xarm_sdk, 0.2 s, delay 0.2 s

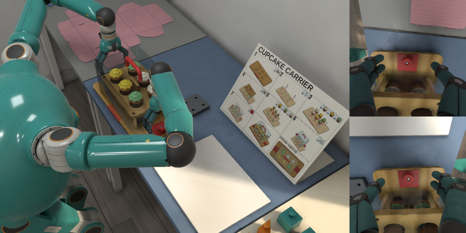R 440 -156 76, 0 1 -100, -100 -4 0, 99, tips 0 -58 146, 12 58 147, -12 58 146. L 426 234 76, -1 0 -100, 100 4 -1, 100, tips 0 59 145, 12 -58 146, -12 -58 147. Base. Camera 27 -941 1044, 35 59 -73, 86 -52 -1
right.set_servo_cartesian([440.4, -156.4, 76.3, -179.8, 0.6, -87.8])
right.set_gripper_position(669)
right.move_thumb(0.0, -58.4, 145.9)
right.move_index(11.5, 58.2, 146.8)
right.move_middle(-11.5, 57.7, 146.5)
left.set_servo_cartesian([425.6, 233.6, 75.7, -179.6, 0.0, 92.2])
left.set_gripper_position(672)
left.move_thumb(0.0, 59.1, 145.5)
left.move_index(11.5, -57.8, 146.5)
left.move_middle(-11.5, -57.5, 146.5)
base.move(0.0, 0.0, 0.0)

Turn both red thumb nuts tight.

right.set_servo_cartesian([415.1, -153.6, 61.3, -179.5, 9.1, -78.9])
right.move_thumb(0.0, -58.7, 145.9)
right.move_index(11.5, 58.5, 146.8)
right.move_middle(-11.5, 57.8, 147.1)
left.set_servo_cartesian([399.2, 225.8, 60.0, -179.8, 8.7, 83.9])
left.set_gripper_position(675)
left.move_thumb(0.0, 58.8, 145.5)
left.move_index(11.5, -57.8, 146.4)
base.move(0.2, -0.2, 0.0)
